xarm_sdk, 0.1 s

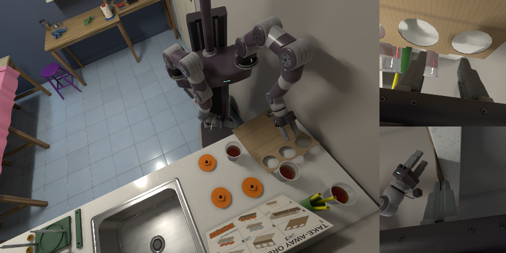R 307 105 2, 49 87 0, 0 0 -100, 1. L 447 367 92, 72 33 -60, -42 91 0, 50. Base. Camera 856 -17 998, -50 -14 -85, 3 98 -18
right.set_servo_cartesian([307.1, 105.4, 2.4, -90.2, 0.1, -29.3])
right.set_gripper_position(6)
left.set_servo_cartesian([446.7, 367.3, 91.8, -179.9, 52.8, -155.2])
left.set_gripper_position(452)
base.move(0.0, 0.0, 0.0)

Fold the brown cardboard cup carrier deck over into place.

right.set_servo_cartesian([307.1, 105.3, 2.4, -90.3, 0.0, -29.4])
right.set_gripper_position(4)
left.set_servo_cartesian([460.4, 373.8, 82.9, -179.9, 36.2, -155.2])
base.move(-0.1, 0.0, 0.0)
